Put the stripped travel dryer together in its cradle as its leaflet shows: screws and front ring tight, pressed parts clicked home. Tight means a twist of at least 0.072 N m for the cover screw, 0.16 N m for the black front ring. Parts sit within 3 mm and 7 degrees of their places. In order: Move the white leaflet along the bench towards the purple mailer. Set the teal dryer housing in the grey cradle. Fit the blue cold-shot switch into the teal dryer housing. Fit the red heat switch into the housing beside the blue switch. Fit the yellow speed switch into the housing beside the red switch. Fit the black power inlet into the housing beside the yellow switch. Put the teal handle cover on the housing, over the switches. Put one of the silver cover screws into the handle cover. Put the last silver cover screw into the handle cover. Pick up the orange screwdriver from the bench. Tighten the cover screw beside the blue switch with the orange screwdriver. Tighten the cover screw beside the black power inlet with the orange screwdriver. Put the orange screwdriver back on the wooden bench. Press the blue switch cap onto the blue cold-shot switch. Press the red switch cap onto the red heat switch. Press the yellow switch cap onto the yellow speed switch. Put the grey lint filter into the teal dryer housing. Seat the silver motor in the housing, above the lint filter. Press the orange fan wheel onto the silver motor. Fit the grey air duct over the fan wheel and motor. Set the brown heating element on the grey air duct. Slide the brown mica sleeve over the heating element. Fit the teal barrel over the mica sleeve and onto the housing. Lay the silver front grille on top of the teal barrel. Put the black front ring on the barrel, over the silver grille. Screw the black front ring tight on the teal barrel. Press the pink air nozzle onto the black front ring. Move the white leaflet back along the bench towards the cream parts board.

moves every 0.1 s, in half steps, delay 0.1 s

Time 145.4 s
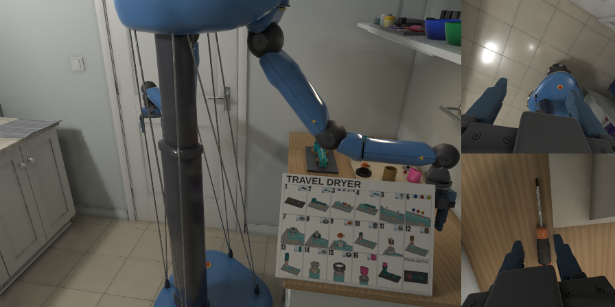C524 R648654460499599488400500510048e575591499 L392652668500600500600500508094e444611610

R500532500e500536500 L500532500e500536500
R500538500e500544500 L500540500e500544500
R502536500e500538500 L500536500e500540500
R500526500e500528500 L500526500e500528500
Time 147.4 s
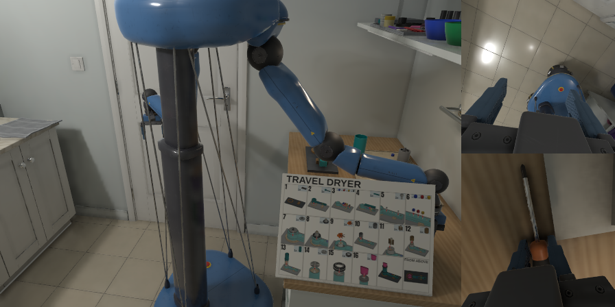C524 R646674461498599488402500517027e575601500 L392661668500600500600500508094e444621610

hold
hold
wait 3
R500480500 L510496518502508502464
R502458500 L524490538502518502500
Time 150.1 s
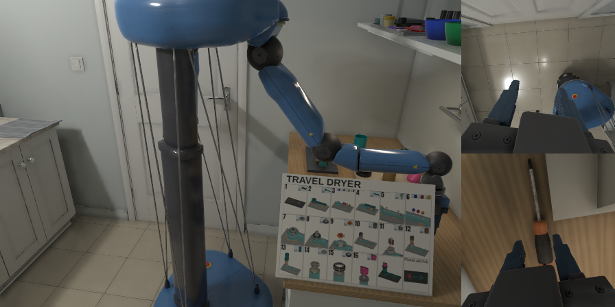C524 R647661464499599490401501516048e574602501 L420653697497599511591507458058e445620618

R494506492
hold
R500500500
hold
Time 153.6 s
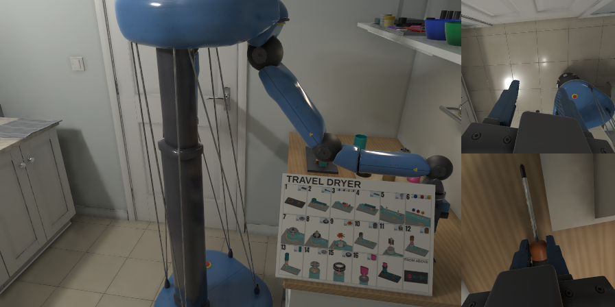C524 R647663463499599489402501518026e574602501 L422653698497599511590508456058e446620619

R534498564512490490500 L568484536504526502500
R544496588516486486500 L590482546506534502500
R548494606520484482500 L608478546508538502500
R546490616522484482500 L620474542510542502500
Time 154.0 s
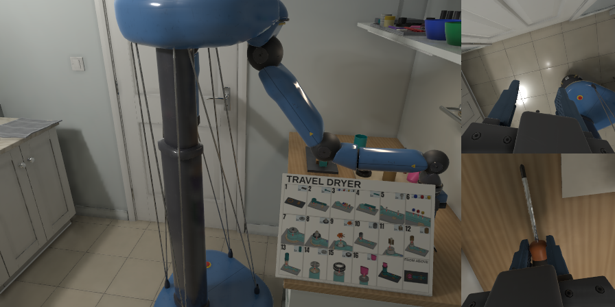C524 R656662481510599501401510508026e574604506 L440649707498599516576512437058e449619623

R540486622524482482500 L624474534510542500500
R536484624524482482500 L626474526508542500500
R530480624524482482500 L628474516508540500500
R522476626526482484500 L630474506508540498500
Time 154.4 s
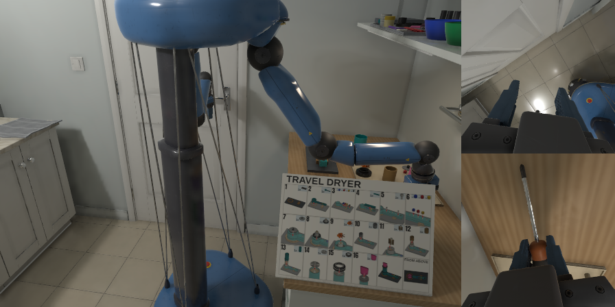C524 R663659505520596518402521499026e573605511 L465644713502598522556517419058e453618627

R516474626526482486500 L630474498508540498500
R510470626528482486500 L630474490510540498500
R498472624528482488500 L628474480510540498500
R484476622528480490500 L626472472508538498500
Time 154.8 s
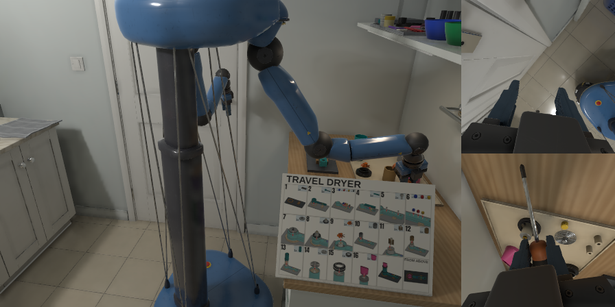C524 R666653536526587542406533490026e571608519 L497638711511596527525524406058e462617629

R466480620528478494500 L624472462508538496500
R446486616528474498500 L624472454508538496500
R434486612528472500500 L620472448506538496500
R430482608530472500500 L616474442506536496500
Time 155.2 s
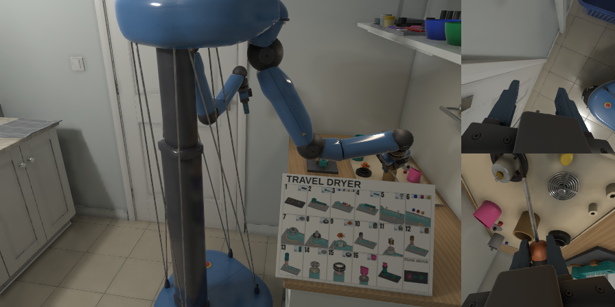C524 R655649562519576563410539480026e565611524 L525632701520594528498529404058e470615629

R424478606530472500500 L612474432508536496500
R418476600530472500500 L608472426508536496500
R412472594532472500500 L602472420506536496500
R408468588532472502500 L598472414506536494500
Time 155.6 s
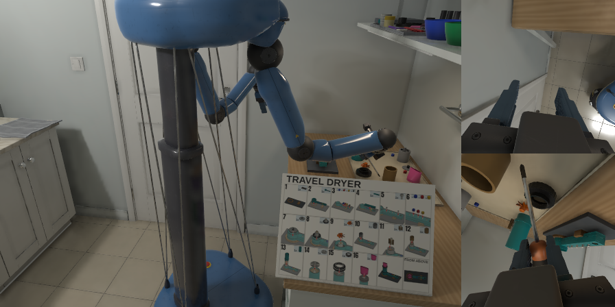C524 R638644584504559580415545471026e556615527 L549626685530592526473535410058e479614626

R406464578530472502500 L592472408506536494500
R408462568530474502500 L586472404506534494500
R420468552526478502500 L582472398506534494500
R434474538520482502500 L576472392504534494500
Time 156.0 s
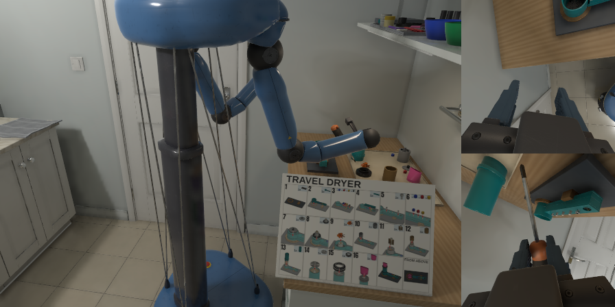C524 R618637600487541590421550465026e548617529 L569620664540589522452541422058e486612621

R454480524514486502500 L568472388504534494500
R472486514510492502500 L564472384504534494500
R488492506 L556472382504534494500
L548472380504534494500
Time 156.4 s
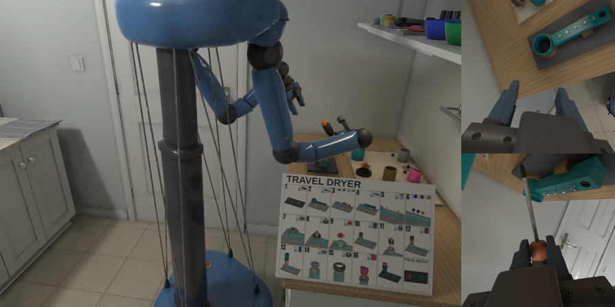C524 R612634603481534592422552464026e546618529 L583614638548587513435545439058e493610614

L542472378504532494500
L536474378504530494500
L526476390502528494500
L520482410502524494500
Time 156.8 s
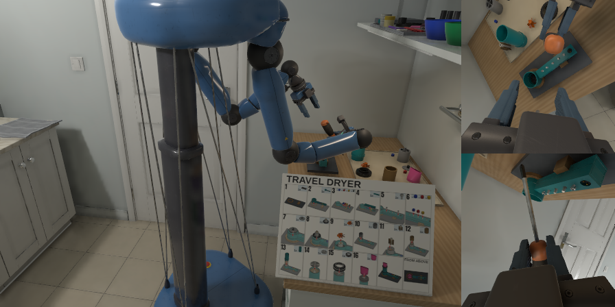C524 R612634603481534592422552464026e546618529 L591608612554584504425550456058e497608606

L520500438502516496500
L522518462500510498500
L520524482
L514522494
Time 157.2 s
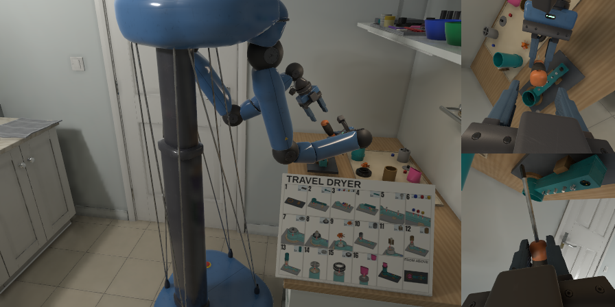C524 R612634603481534592422552464026e546618529 L596610602555583500423552463058e498608602

L506512500
hold
hold
hold
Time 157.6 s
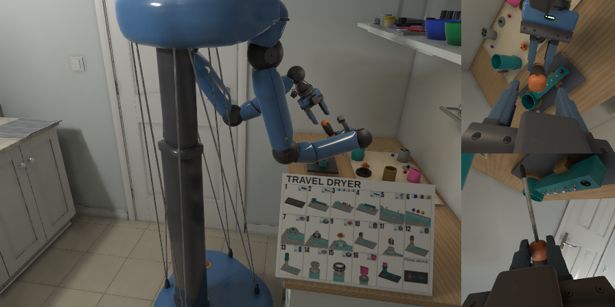C524 R611634603481534592422552464026e546618529 L597612602556583500423552463058e498608602

L500500500
L502502500
L510512500
L518526498
L528540498500502500500
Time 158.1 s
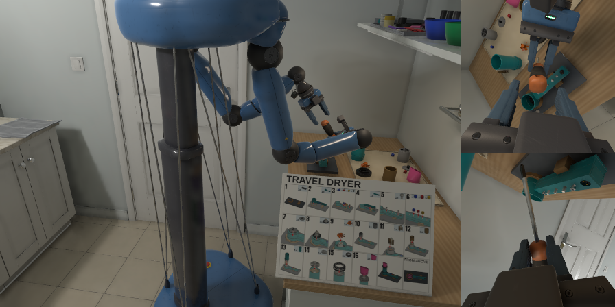C524 R612634603481534592422552464026e546618529 L599614602556583500423552463058e498608602

L534548498
L536550500
L532544500500500498500
L524532500
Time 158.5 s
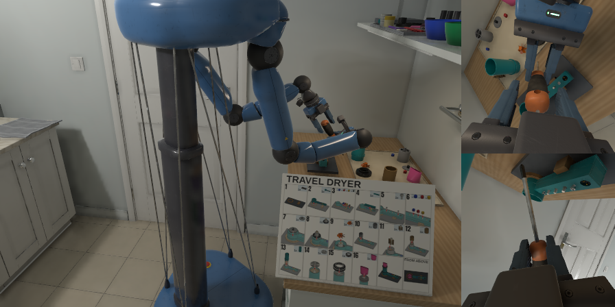C524 R612634603481534592422552464026e546618529 L606625602555583500422552464058e500607602

L514522498
L508512498
L504506500
hold
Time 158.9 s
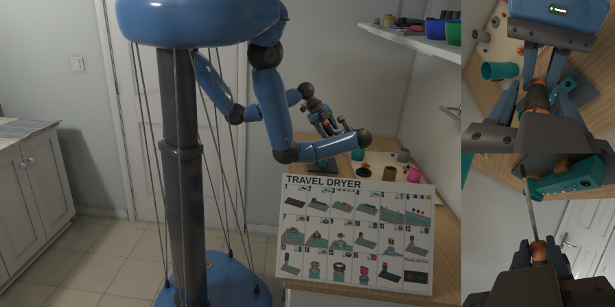C524 R612634603481534592422552464026e546618529 L609629601556583500423552464058e501606602

hold
L500498500500500500460
L500498500500500500460
L500500500500500500460
L498500500500500500460
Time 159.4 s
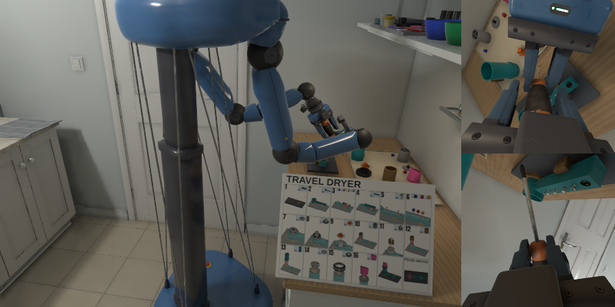C524 R612634603481534592422552464026e546618529 L609629602556583500423552464047e501606602

L498498500500500500461
L500498500
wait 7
L498496500
hold
hold
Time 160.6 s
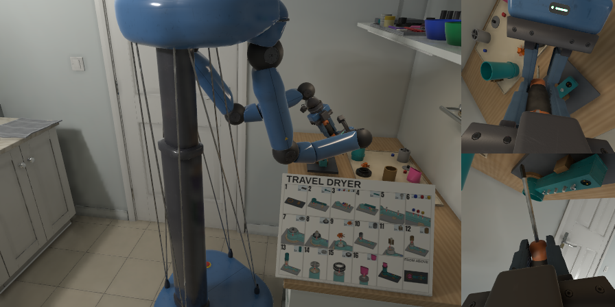C524 R611634603481534592422552464026e546618529 L609629602556583500423552464033e501606602

R500500500500500498530
hold
hold
hold
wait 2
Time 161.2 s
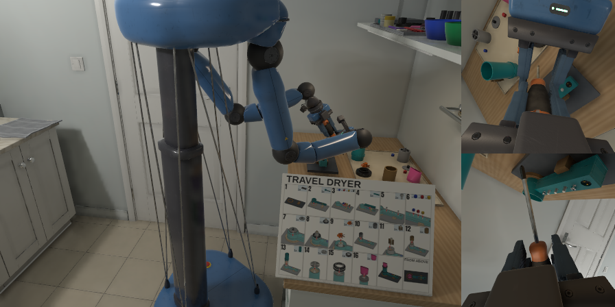C524 R612634603481534592423553464056e546618529 L609629602556583500423552464033e501606602

hold
hold
R500498496
R502492480
R508484460
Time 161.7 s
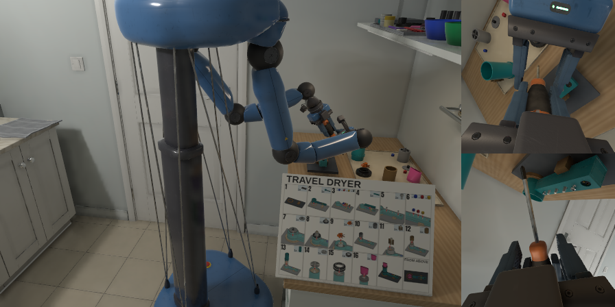C524 R612633602481534592423553464056e545618528 L609629602556583500423552464033e501606602

R514476438 L500500498
R516472424
R514472428
R512478444
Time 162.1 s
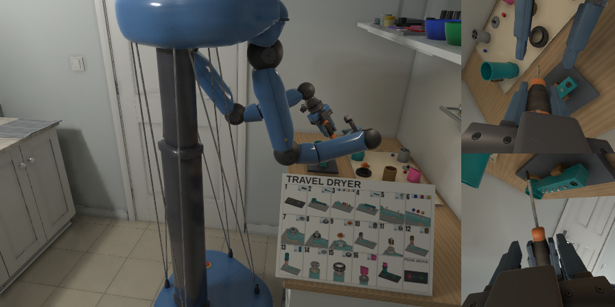C524 R615628587481534592423553465056e547618525 L609629601556583500423552464033e501606602

R506488470
R500496490
R500498500
hold
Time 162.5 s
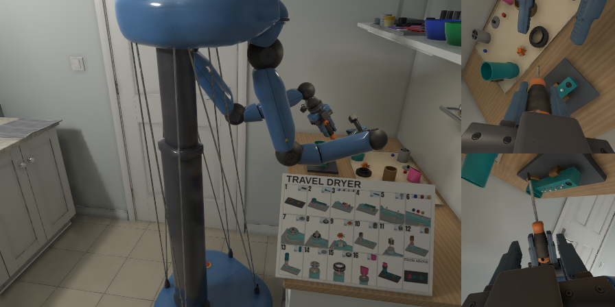C524 R616626583481534592423553464056e548618524 L609629602556583500423552464033e501606602

hold
hold
L498492516500470504500
L498486530498440508500
L498486532498424510500
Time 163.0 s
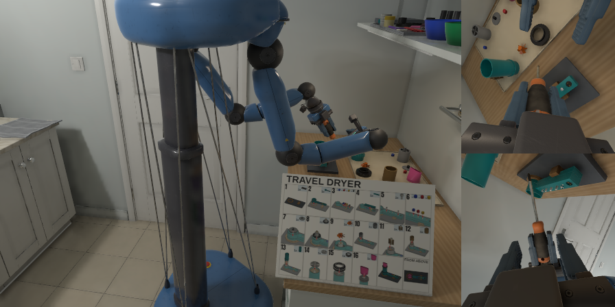C524 R616626583481534592423553464056e548618524 L609629603555584505426551457033e501606602

L496488532496418510500
L494488528494414510500
L492490526492414508500
L492490522490414506500
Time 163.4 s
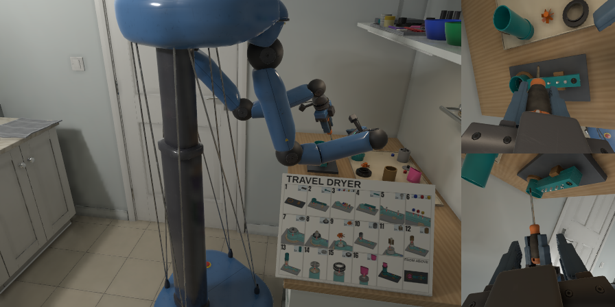C524 R616626583481534592423553464056e548618524 L608626611533589533468543416033e514596598

L490492520488414506500
L492492518488416504500
L492492514486416500500
L492492512486414498500
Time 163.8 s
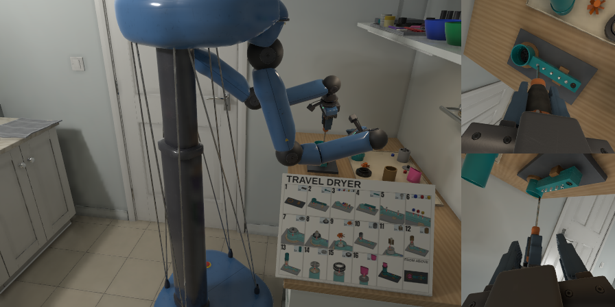C524 R616626583481534592423553464056e548618524 L606625615506592538526535410032e525582598

L494494512486414498500
L496494510486414496500
L496494510488414494500
L498494508490414492500
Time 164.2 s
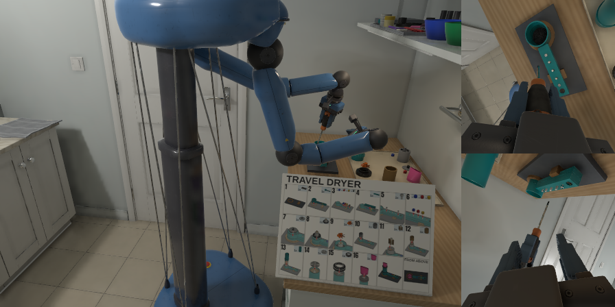C524 R616626583481534592423553464056e548618524 L605624617486596525577526442032e534567604

L502496508490414490500
L504496510492414488500
L502496512494414488500
L504496512496414488500
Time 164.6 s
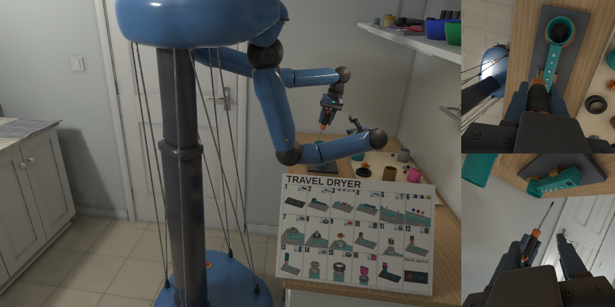C524 R616626583481534592423553464056e548618524 L606623619483598507599517501033e536562610

L506498514498414488500
L506498516500414488500
L508500516502414488500
L508502520504414488500
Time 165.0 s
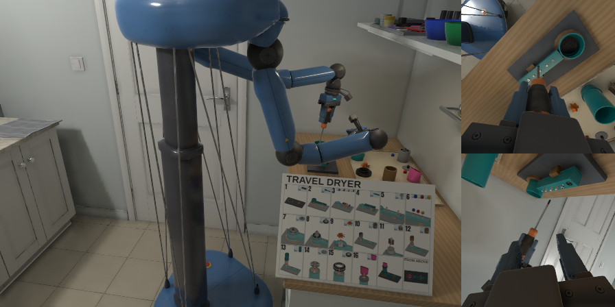C524 R616626583481534592423553464056e548618524 L607623623491600497578509562033e533568614

L508502524506416490500
L508506524506424492500
L508508522506438494500
L504506514504464498500
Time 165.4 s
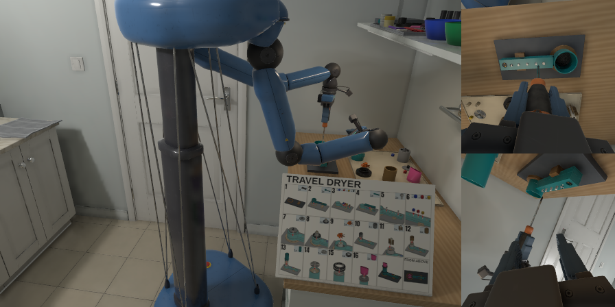C524 R616626583481534592423553464056e548618524 L609624628500600499529502596033e530572616

L500500504502488500500
L500498500
hold
hold
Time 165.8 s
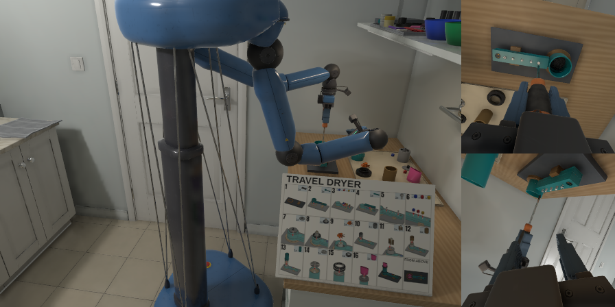C524 R616626583481534592423553464056e548618524 L609625629500600500519500598033e531572616

L498504500
L494512502
L494514502
L498514500
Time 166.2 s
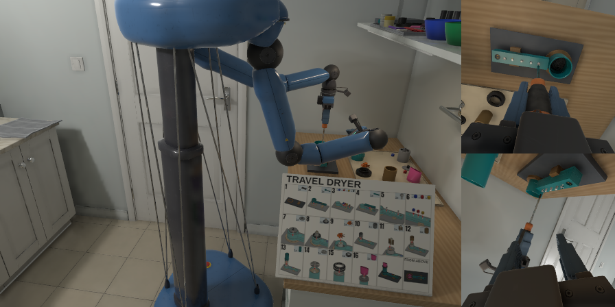C524 R616626583481534592423553464056e548618524 L609626629500600500519500598033e530573616

L500512498
L500510498500508500500
L498506500500548500500
L498508502500590500500
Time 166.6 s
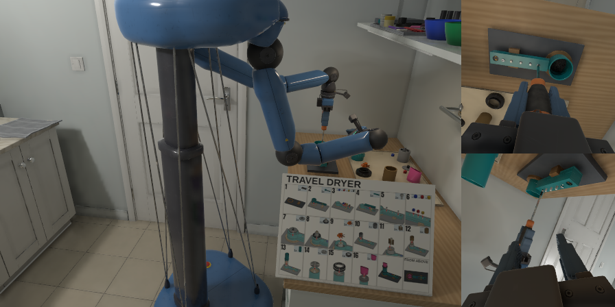C524 R616626583481534592423553464056e548618524 L609628629500600500526500597033e530573616

L500508502500608502500
L500508502500612502500
L500508502500614500500
L500508502500614500500
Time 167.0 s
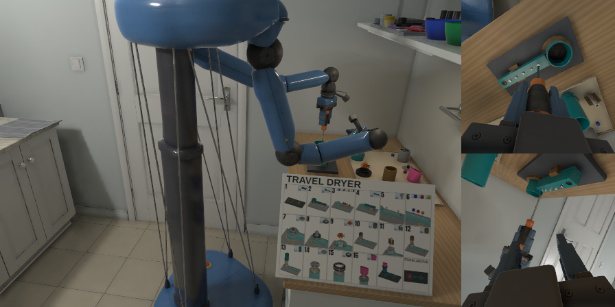C524 R616626583481534592423553464056e548618524 L609628629500600500588499548033e530573616

R500500500 L502508502500612502500
L502506502500612502500
L500506500500614500500
L500506500500614500500
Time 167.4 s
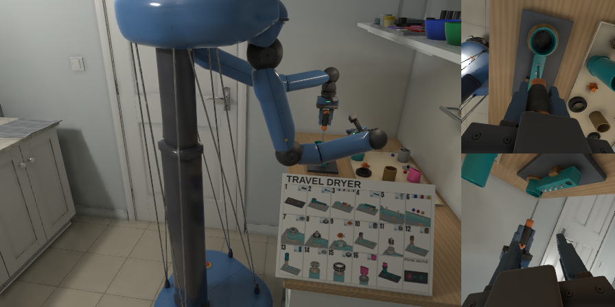C524 R616626583481534592423553464056e548618524 L609628630500600500593500464032e530572616

L502506500500612500500
L502506500500612500500
L500506500500614500500
L500506498500614500500
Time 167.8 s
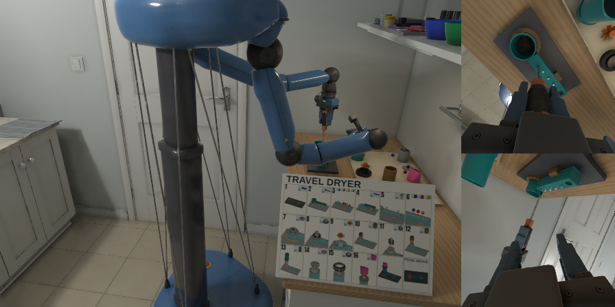C524 R616626583481534592423553464056e548618524 L609628629500600500544500410032e531571616

L500506498500612500500
L500506498500614500500
L500506498500614500500
L498506498500612500500
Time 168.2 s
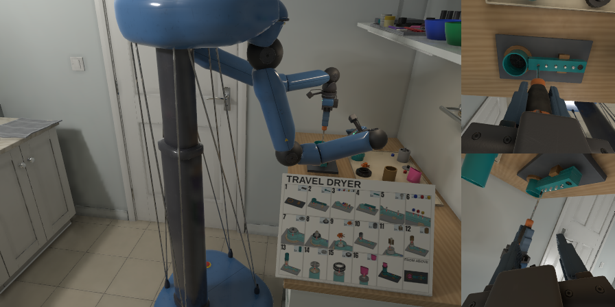C524 R616626583481534592423553464056e548618524 L610628629500600500451500413032e531570616

L498506498500612498500
L498506498500614500500
L498506498500614500500
L498506500500612500500
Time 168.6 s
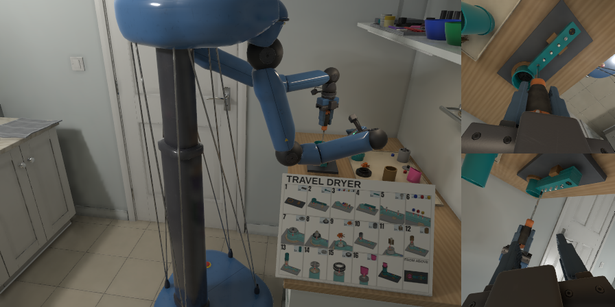C524 R616626583481534592423553464056e548618524 L609628629500600500402500480032e531572616

L498506500498614500500
L498506500498614500500
L498506500500612500500
L498506500500604500500
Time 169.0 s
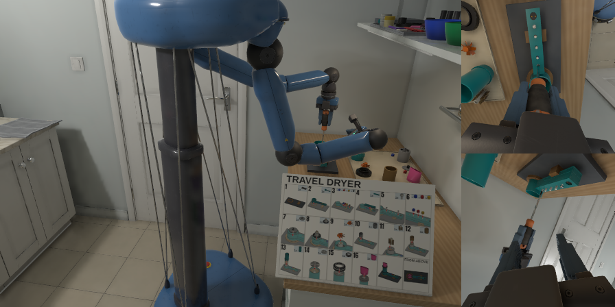C524 R616626583481534592423553464056e548618524 L609628629500600500421500562032e530572616

L498506500500566500500
hold
L500506500498504500500
hold
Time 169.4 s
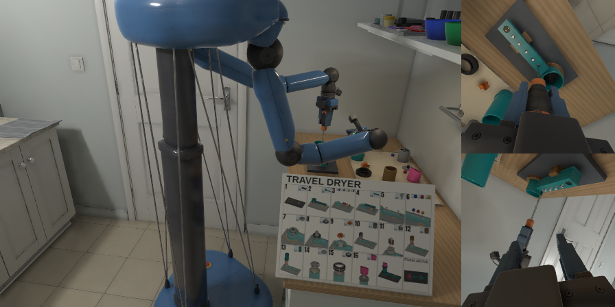C524 R616626583481534592423553464056e548618524 L609628629500600501451499587032e530573616

hold
L500502500500490500500
L500498500500480500500
L500492500500486500500
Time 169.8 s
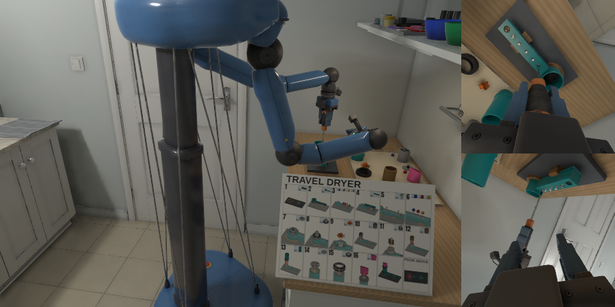C524 R616626583481534592423553464056e548618524 L609628629500600500447500585032e530573616

L500486500500488500500
L500488500500450500500
L500494498500408500500
L500498498500392500500
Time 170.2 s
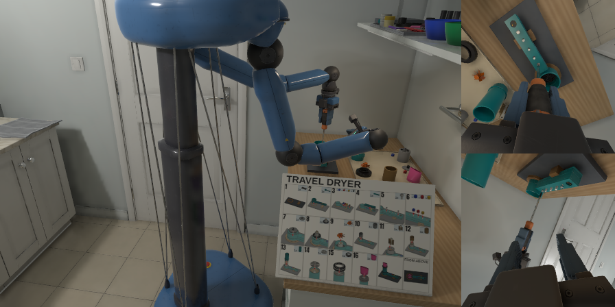C524 R616626583481534592423553464056e548618524 L609627629500600500424500565032e530572616

L500498500500388500500
L502498500500388500500
L502498500500388500500
L500500500500388500500
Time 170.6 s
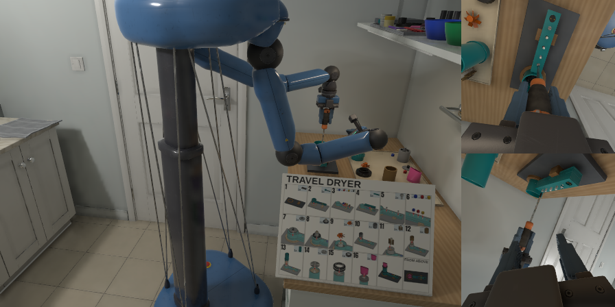C524 R616626583481534592423553464056e548618524 L609627629500600500400500495032e531572616

L500500502500388500500
L500498502500388500500
L500498502500386500500
L500500500500386500500
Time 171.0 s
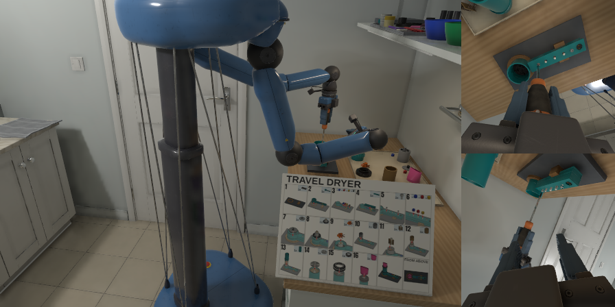C524 R616626583481534592423553464056e548618524 L610627629500600500439500421032e531571616

L500500500500388500500
L498498500500388500500
L498498502500388500500
L498500502500386500500
